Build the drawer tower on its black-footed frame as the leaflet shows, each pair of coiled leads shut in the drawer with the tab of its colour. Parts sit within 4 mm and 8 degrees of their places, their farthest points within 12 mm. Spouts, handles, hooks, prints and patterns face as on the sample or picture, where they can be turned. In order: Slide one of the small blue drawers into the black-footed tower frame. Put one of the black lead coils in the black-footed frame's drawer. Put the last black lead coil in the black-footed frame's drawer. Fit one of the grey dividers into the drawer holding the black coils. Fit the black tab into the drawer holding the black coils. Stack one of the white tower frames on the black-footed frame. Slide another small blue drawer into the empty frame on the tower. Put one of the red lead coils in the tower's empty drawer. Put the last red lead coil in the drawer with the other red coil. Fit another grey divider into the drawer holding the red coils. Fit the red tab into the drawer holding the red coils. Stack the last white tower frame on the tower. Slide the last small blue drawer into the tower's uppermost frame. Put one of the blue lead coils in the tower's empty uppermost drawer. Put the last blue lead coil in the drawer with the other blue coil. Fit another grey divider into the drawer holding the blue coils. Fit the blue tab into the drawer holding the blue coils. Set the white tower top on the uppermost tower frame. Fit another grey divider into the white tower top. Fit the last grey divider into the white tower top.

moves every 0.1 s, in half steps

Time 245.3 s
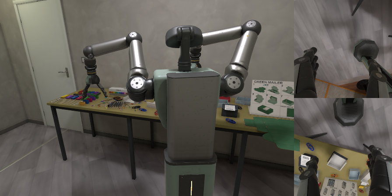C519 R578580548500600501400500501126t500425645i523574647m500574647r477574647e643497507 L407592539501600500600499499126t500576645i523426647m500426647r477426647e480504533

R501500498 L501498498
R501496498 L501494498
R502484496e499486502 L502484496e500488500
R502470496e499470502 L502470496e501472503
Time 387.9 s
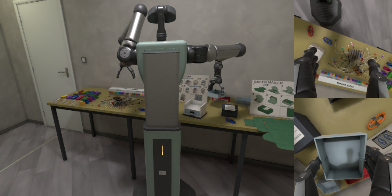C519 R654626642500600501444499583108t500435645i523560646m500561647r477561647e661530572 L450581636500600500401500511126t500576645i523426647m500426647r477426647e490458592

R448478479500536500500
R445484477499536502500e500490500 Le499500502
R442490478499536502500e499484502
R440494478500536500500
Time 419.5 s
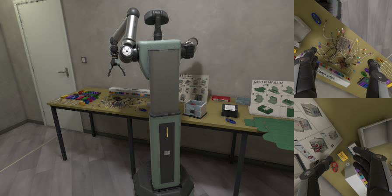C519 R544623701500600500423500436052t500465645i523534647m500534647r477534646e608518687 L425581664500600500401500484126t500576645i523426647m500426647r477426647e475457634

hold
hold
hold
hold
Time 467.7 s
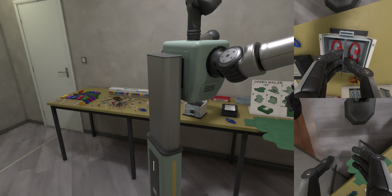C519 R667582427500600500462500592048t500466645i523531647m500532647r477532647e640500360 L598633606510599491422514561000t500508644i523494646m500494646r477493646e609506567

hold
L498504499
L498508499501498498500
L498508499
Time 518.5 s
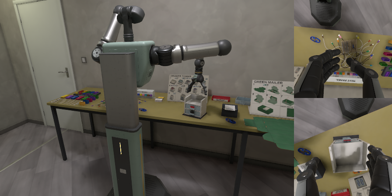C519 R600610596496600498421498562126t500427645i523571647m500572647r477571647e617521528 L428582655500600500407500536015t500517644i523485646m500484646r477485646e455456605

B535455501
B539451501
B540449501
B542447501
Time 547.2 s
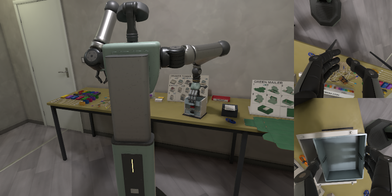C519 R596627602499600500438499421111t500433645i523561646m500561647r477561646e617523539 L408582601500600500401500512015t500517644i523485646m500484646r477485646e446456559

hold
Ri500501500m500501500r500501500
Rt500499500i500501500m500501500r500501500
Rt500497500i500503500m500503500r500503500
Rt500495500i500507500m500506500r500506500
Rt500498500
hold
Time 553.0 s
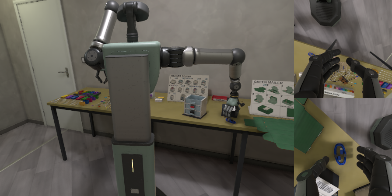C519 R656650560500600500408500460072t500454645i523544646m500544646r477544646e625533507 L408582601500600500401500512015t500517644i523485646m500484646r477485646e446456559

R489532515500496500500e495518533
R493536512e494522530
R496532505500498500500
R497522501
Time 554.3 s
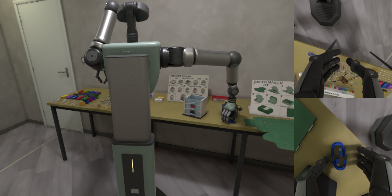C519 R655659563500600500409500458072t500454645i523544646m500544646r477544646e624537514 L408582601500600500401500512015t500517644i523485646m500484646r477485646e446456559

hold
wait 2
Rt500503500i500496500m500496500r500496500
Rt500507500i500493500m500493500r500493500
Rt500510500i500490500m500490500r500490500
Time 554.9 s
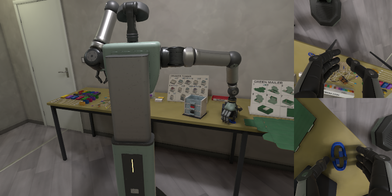C519 R655659563500600500409500458067t500456645i523541646m500541646r477541646e624538514 L408582601500600500401500512015t500517644i523485646m500484646r477485646e446456559

Rt500512500i500489500m500489500r500489500
Rt500512500i500488500m500488500r500488500
Rt500505500i500498500m500498500r500498500
Rt500508498i500496499m500496499r500496499
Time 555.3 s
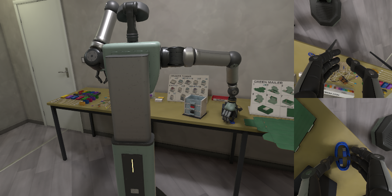C519 R655659563500600500409500458044t500468645i523529646m500529647r477530646e624538514 L408582601500600500401500512015t500517644i523485646m500484646r477485646e446456559

Rt500518495i500491498m500491498r500491498
Rt500527491i500485497m500484497r500485497
Rt500526491i500486497m500483496r500486497
R496488498m500482496
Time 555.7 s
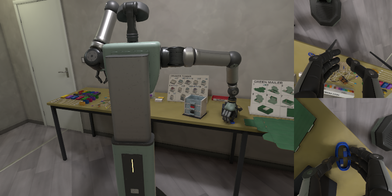C519 R655659563500600500409500458040t500472644i523526646m500529646r477527646e624538514 L408582601500600500401500512015t500517644i523485646m500484646r477485646e446456559

R496470498t500523492i500488497m500484496r500488497
R498452499t500521493i500489498m500485497r500489498
R498438499t500520494i500490498m500486497r500490498
R498432499t500519494i500491498
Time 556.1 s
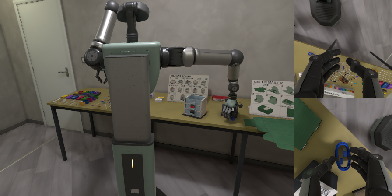C519 R655651563500600500409500458040t500472644i523526646m500529647r477527646e625535509 L408582601500600500401500512015t500517644i523485646m500484646r477485646e446456559

R498432499t500518495m500487497r500491498
R492436503500504500500t500517495
R483442510500508500500t500516495i500492498
R467448521500516500500m500488497
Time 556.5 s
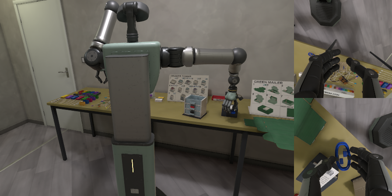C519 R653637564500600501408500461040t500471644i523526646m500529647r477527646e625532503 L408582601500600500401500512015t500517644i523485646m500484646r477485646e446457559

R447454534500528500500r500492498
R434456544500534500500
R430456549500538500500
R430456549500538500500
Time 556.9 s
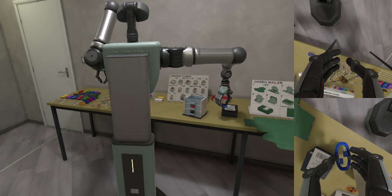C519 R641628573500600501401500484040t500471644i523526646m500529647r477527646e625531505 L408582601500600500401500512015t500517644i523485646m500484646r477485646e446457559

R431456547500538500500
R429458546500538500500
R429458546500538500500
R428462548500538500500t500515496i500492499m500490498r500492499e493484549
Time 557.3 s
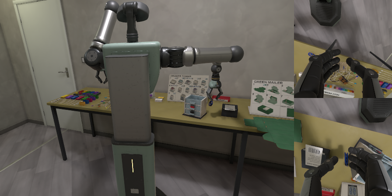C519 R626619583501600501401500512021t500482641i523521645m500520645r477521645e624529512 L408582601500600500401500512015t500517644i523485646m500484646r477485646e446456559

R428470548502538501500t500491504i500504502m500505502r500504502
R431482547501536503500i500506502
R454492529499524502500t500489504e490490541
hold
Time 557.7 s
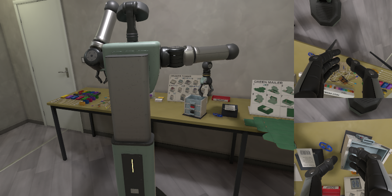C519 R613615593500600501406500535031t500476645i523524646m500524646r477524646e623526522 L408582601500600500401500512015t500517644i523485646m500484646r477485646e446456559

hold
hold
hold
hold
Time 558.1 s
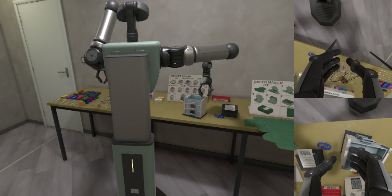C519 R613615592500600501407499536033t500474645i523525646m500525646r477525647e623526522 L408582601500600500401499512015t500517644i523485646m500484646r477485646e446456559

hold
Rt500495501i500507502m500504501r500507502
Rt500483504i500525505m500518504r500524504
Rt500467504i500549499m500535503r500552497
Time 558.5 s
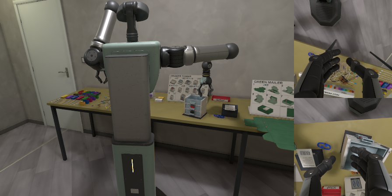C519 R613615593500600501407500536043t500469646i523533649m500530648r477533649e623526522 L408582601500600500401500512015t500517644i523485646m500484646r477485646e446456559

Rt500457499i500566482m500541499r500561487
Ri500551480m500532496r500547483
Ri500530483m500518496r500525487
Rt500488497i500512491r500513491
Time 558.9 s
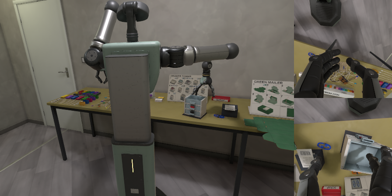C519 R613615593500600501407499536123t500430647i523597634m500571647r477593636e623526522 L408582601500600500401500512015t500517644i523485646m500484646r477485646e446456559

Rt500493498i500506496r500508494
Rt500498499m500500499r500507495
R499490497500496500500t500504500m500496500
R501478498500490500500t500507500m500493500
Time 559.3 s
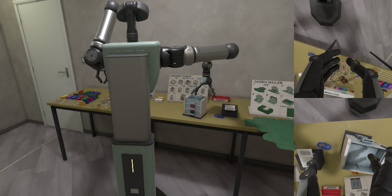C519 R613614593500600501406500535126t500426646i523602629m500572647r477602630e623526522 L408582601500600500401500512015t500517644i523485646m500484646r477485646e446456559

R514472497497482501500t500509499m500490500e498484506
R530476495496472500500t500510499m500490500e496476509
R542486493496468500500t500509499m500489500e495480511
R542498493496466500500t500507500m500489500e498492510
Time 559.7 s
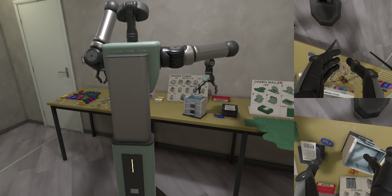C519 R619610592499600498401500517104t500438645i523602629m500559647r477603629e622522522 L408582601500600500401500512015t500517644i523485646m500484646r477485646e446456559

R546510493496464500500t500506500m500489500e497498514
R553520492496464500500t500506500m500489500e496500516
R558526491496464500500t500507500m500489500
R556530490496464500500t500508500m500488500
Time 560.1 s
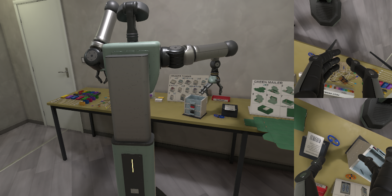C519 R631614591499600494401499490084t500444645i523602629m500546647r477603629e622523525 L408582601500600500401500512015t500517644i523485646m500484646r477485646e446456559

R549538492496464500500t500509500m500488500
R537544494496464498500t500509500m500489500
R524554495496464498500t500509500m500495500
R512560496497464497500t500509500m500496500
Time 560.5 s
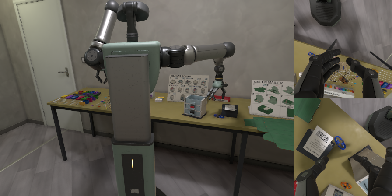C519 R640624589501600491407498464063t500453645i523602629m500534647r477603629e620525530 L408582601500600500401500512015t500517644i523485646m500484646r477485646e446456559

R506566496497464497500t500509500
R501568498496464498500t500509500
R497570497496466498500t500501499m500497499
R496566498497468497500t500507498i500497503m500487497r500497503
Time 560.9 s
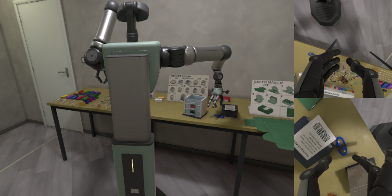C519 R641640589505599489420497440052t500462645i523602629m500532647r477603629e618530536 L408582601500600500401500512015t500517644i523485646m500484646r477485646e446456559

R497552497499472497500t500502500i500501500m500501500r500500499e491532516
R497538497498480499500t500501500m500501501
R497520497500490500500t500502500i500501499m500506501r500501499
Rr500504496
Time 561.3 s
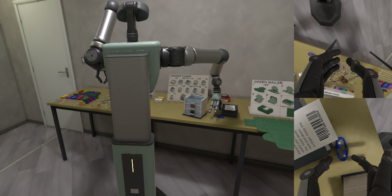C519 R641649589508599488430497429048t500464645i523602630m500530647r477599632e617535539 L408582601500600500401500512015t500517644i523485646m500484646r477485646e446456559

Rr500504496
Ri500502498
Rr500502498
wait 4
R499498497
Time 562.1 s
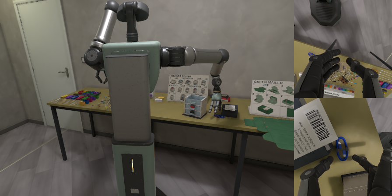C519 R641649589508599489430497429048t500466645i523601631m500531646r477599632e617535539 L408582601500600500401500512015t500517644i523485646m500484646r477485646e446456559

R501498498
hold
hold
R492508503500496500500
R487520505500494500500
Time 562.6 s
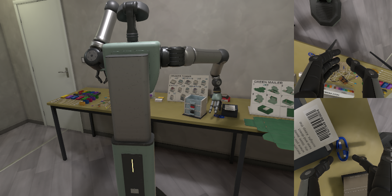C519 R641650590508599489431497428048t500466645i523601631m500531646r477599632e616536540 L408582601500600500401500512015t500517644i523485646m500484646r477485646e446456559

R487530505501494498500
R491534507501494498500
R495528502
R496520500
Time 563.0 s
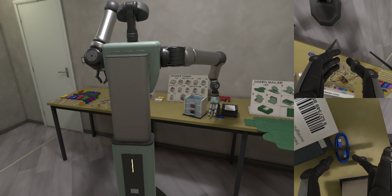C519 R639657591509599489433497425048t500466645i523601631m500531646r477599632e614540543 L408582601500600500401500512015t500517644i523485646m500484646r477485646e446456559

R496514498
R497510497
R499504497
hold
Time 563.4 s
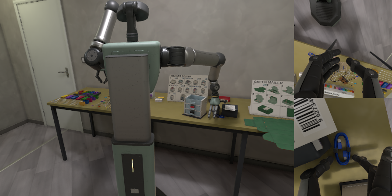C519 R639660591509599489433498425048t500466644i523601631m500531646r477599632e614541544 L408582601500600500401500512015t500517644i523485646m500484646r477485646e446456559

hold
Rt500501501
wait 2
R497500497t500503500i500502498m500497500
Rt500506500m500493500
Rt500509500m500490500
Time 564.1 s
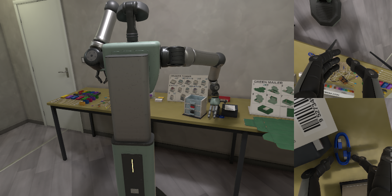C519 R639660591509599489433498425044t500468645i523600631m500529646r477599632e614541544 L408582601500600500401500512015t500517644i523485646m500484646r477485646e446456559

Rt500502500i500502498m500499500
Rt500503499i500500499m500497499r500501499
Rt500504499i500499501m500496499r500499500
Ri500499501
